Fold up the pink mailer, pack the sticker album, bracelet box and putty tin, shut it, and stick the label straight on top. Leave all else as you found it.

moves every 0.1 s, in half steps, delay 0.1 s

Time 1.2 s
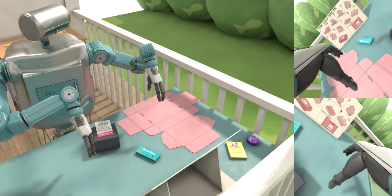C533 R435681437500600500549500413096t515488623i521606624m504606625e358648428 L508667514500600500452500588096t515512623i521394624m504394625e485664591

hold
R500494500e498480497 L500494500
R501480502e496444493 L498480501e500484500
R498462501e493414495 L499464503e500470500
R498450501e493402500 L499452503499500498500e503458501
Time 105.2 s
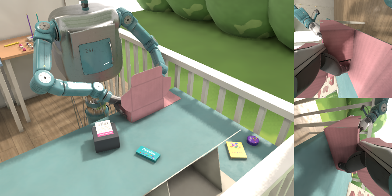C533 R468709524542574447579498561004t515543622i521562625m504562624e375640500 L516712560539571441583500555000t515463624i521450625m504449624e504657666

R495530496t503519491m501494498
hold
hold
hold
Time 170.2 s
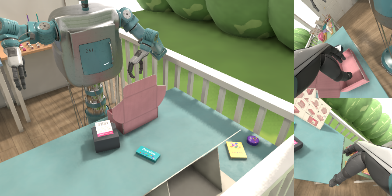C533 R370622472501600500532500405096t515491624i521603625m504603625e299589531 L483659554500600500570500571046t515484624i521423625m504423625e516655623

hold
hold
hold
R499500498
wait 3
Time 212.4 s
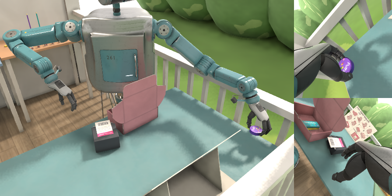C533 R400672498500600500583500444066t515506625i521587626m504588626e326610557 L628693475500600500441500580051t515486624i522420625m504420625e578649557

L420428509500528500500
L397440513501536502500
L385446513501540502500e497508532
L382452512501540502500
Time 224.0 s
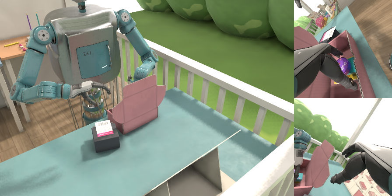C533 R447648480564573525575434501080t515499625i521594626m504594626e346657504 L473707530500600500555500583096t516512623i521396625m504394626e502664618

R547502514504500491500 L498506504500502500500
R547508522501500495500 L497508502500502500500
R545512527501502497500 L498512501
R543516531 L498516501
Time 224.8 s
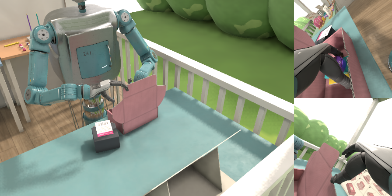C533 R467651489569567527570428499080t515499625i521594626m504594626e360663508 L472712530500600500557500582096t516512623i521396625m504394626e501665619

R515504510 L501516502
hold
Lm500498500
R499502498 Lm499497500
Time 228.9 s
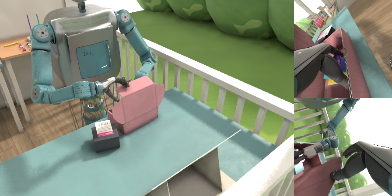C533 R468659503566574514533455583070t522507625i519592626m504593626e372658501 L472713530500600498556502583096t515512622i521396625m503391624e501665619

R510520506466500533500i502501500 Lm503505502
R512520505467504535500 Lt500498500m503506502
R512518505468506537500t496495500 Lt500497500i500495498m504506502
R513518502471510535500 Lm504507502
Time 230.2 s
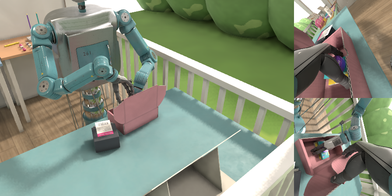C533 R471665504526594476546509588081t515499624i521594625m504595625e386645493 L472712529500600498556502583096t515508623i521394624m505393625e501665619

Lm501508502
hold
Lt501499500m501508502
hold
Lm500508502
Lt501499501
Rm500499501
hold
Rm499499500 Lt501500499
hold
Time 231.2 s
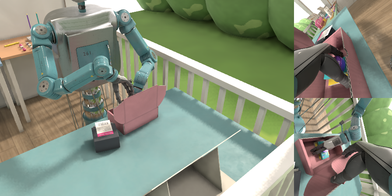C533 R471665504526594476546509588081t515499624i521594625m505595626e386645493 L472712529499600498557502582096t515508624i521394624m504394625e501665619

hold
Rm500499500 Lt501499501
hold
Lm500507501
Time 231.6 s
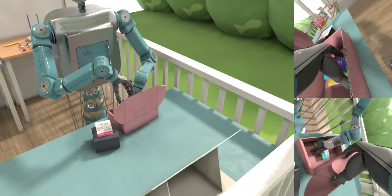C533 R471665504526594476546510588080t515499624i521594625m504595625e386645493 L472712529499600497557502582096t516508623i521394624m504394626e501665619

hold
hold
Lt500500499
hold
hold
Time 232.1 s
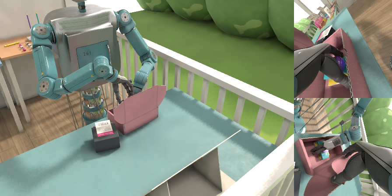C533 R471665504526594476546510588080t515499624i521594625m504595625e386645493 L472712529499600498557502582096t516507623i521394624m504394625e501665619

Rm501498500 Lm501506501
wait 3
Rm500499501
hold
Lm501507502
hold
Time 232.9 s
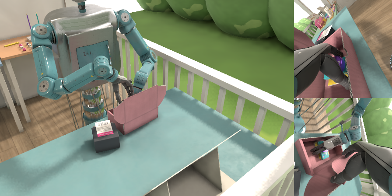C533 R471665504526594476547509588080t515499624i521594625m504594625e386645493 L472712529499600498557502582096t516508623i521394624m504394625e501665619

Rm500499500
hold
hold
Lm501506502
hold
hold
hold
hold
Lt499500500
hold
hold
Lm501506501
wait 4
Rm499499500
hold
hold
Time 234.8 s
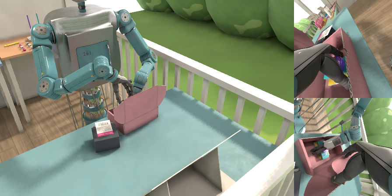C533 R471665504526594476547510588080t515499624i521594625m504594625e386645493 L472712529499600498556502583096t516508623i521394624m504394625e501665619

hold
hold
Rm501500500
Lm500506501
hold
hold
hold
hold
Lm501506502
hold
hold
Rm500499501
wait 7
Lt501500500
hold
hold
hold
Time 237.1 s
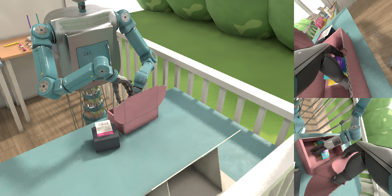C533 R471665504526594476547509588080t515499624i521594625m504594626e386645493 L472712529499600498557502582096t516508623i521394624m504394625e501665619

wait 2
R495498496510498490500t500502500i500499500m500499500
R491492492520494479500t500507500i500494500m500494500
R489490488525494474500t500513500i500489500m500489500
R490488487526494473500t500512500i500489500m500488500
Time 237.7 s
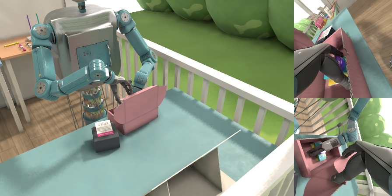C533 R470664503536592486545496589073t515503624i521591626m504592626e382647494 L472712529499600498557502582096t516508623i521394624m504394625e501665619

R488488486529496470500t500512500i500489500m500488500 Lt500501500m501505501
R487486485531496466500t500511500i500488500m500488500
R483486482531496469500t500510500i500488500m500488500 Lt499500500
R483488482531498473500t500508500i500495500m500494500
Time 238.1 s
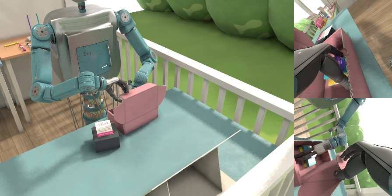C533 R468661501556583507537467587043t515518624i521577626m504576626e374653497 L472712529499600498557502582096t516508623i521394624m504394625e501665619

R483488482528502480500t500502500i500495500m500495500
R481488479528506484500t500503500
R470484469536514486500t500505499i500494499m500496499
R461482456544522489500t501516496i500488497m500494498
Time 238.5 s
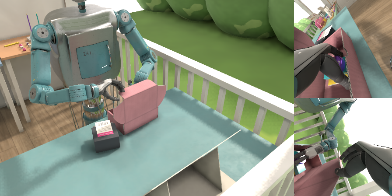C533 R464657498568570522533444576031t515523624i521570626m504570626e370657500 L472712529499600498556502583096t516508623i521394624m504394625e501665619

R459494445547526489500t500500501i501500500m500501500
R465514439546528492500t500496501m500502501
R475544429542532497500m500503501
R485570421538534499500
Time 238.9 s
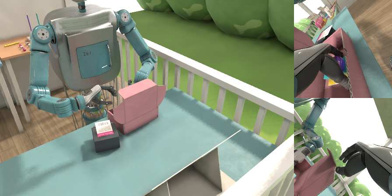C533 R456657486578556529541420545027t515527624i521568625m504569625e363662506 L472712529499600498556502583096t516508623i521394624m504394625e501665619

R493580431533532502500
R502578451527526503500t500499500
R519574485517516502500 Lm500505502
R532572516
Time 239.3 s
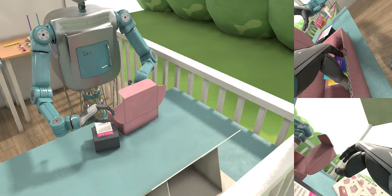C533 R455673473583550525547413516029t515525624i522569625m504569625e364665510 L472712529499600498556502583096t516508623i521394624m504394625e501665619

R531562533501500502500
R516546537500494500500 Lt500502501
R490526535500488500500 Lt500502500
R472508536498482501500
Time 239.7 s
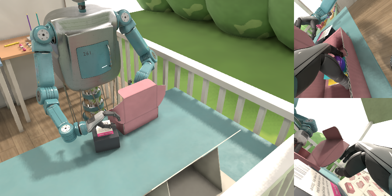C533 R460685480583549527547413515030t515524624i522569625m504569625e370667514 L472712529499600497557503582096t515509623i521394624m504394626e501665619

R471500542498480501500i499500500
R479498549500482500500 Lt500499500
R494498554500486500500 Lt500498500m500505501
R508498555500490500500 Lt500497501
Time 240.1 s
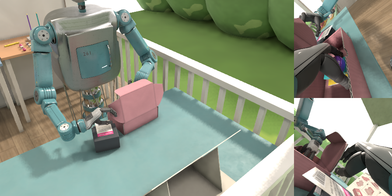C533 R454685489578550537545413522029t515524624i520567625m504569625e366669516 L472712529499600497557503582096t516509623i521394624m504394626e501665619

R524498553i501503501
R535500549i501504501e506510519 Lm500504501
R543500540500498500500i502505501
R550500527 Lt500499500m500504501
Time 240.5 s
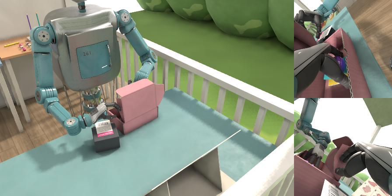C533 R459685500577550540544413523029t515524624i521568625m504568625e365671521 L472712530499600498557502582096t516508623i521394624m504394625e501665619

R553502516i501501500
R550502506i500499500m500504501 Lm500503501
R542502497
R536500491i499499500
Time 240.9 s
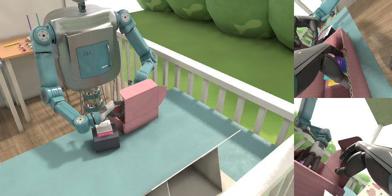C533 R469685503577550540544413523030t515524624i522570626m504568625e372671522 L472712530499600498557502582096t515508623i521394624m504394625e501665619

R522500494m500503501
Lt501500500
Rm499503501
hold
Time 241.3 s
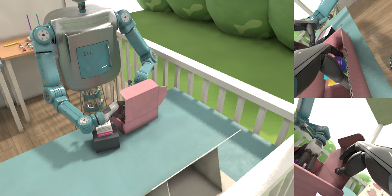C533 R473685502577550540544413523030t515524624i521570626m504570625e376670520 L472712530499600498557502582096t516508623i521394624m504394625e501665619

Rm499502501
Lt501499500m500503502
hold
Rm500501500
hold
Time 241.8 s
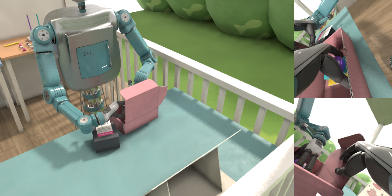C533 R473685502577550540544413524031t515524624i521570626m504570626e376670521 L472712530499600498557502582096t516507623i521394624m504394626e501665619

Rm501500500
Lm500502501
hold
Rm499500500
hold
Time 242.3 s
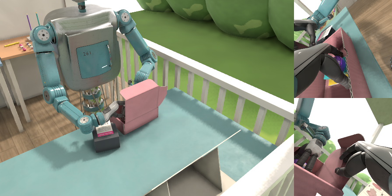C533 R473685502577550540544413523031t515524624i521570626m505570625e376670520 L472712530499600497557503582096t516508623i521394624m504394626e501665619

Lt499500500
Rm500499500
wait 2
Lm499502500
hold
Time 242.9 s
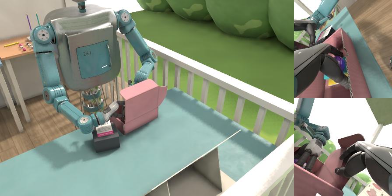C533 R473685502577550540544413524030t515524624i521570626m504570626e376670521 L472712530499600497557503582096t516508623i521394624m504394626e501665619

hold
hold
Lt501500500m500502501
Rm500499500
hold
Lm500502502
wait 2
Lt500501501
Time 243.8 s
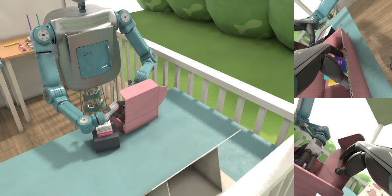C533 R473685502577550540544413524030t515524624i521570626m504569626e376670521 L472712530499600498557502582096t516508623i521394624m504394625e501665619

Rm499499499
Lt500502500
Lt500502499
Lt500503498m500501501
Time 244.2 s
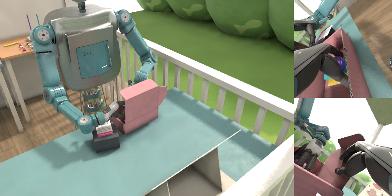C533 R473685502577550540544413524030t515524624i521570626m504569625e376670521 L472712530499600498557502582096t516508624i521394624m504394626e501665619

Rm500501500
hold
Lt499501501
Rm500501501
